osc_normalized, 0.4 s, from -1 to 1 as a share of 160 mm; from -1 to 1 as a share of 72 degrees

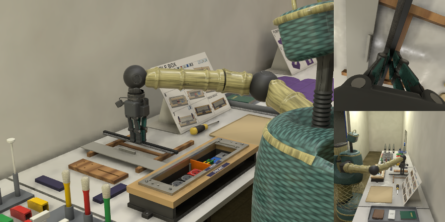R 807 42 61, -1 0 -100, 25 -97 0, 11. Base. Camera -621 964 698, 77 -57 -30, -60 -80 -2

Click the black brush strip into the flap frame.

[-0.301, 0.021, 0.324, -0.002, 0.004, -0.163, 0.99, 0.000, 0.000, 0.000]
